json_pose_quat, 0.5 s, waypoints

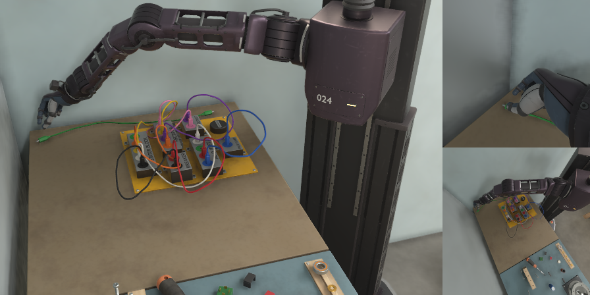R 269 -785 54, 53 -22 -82, -39 -92 0, 9, tips 12 24 104, 13 54 105, 5 36 62, -8 34 55, -18 33 50. Base. Camera 1184 293 829, -73 -41 -55, -48 88 -1
{"arm": {"position": [0.269, -0.785, 0.054], "rotation": [0.058, 0.934, -0.192, 0.294], "gripper": 0.009, "thumb": [0.012, 0.024, 0.104], "index": [0.013, 0.054, 0.105], "middle": [0.005, 0.036, 0.062], "ring": [-0.008, 0.034, 0.055], "little": [-0.018, 0.033, 0.050]}, "base": [0.000, 0.000, 0.000]}

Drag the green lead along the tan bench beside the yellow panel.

{"arm": {"position": [0.270, -0.787, 0.007], "rotation": [0.058, 0.935, -0.189, 0.295], "index": [0.013, 0.055, 0.105], "middle": [0.005, 0.036, 0.061]}}
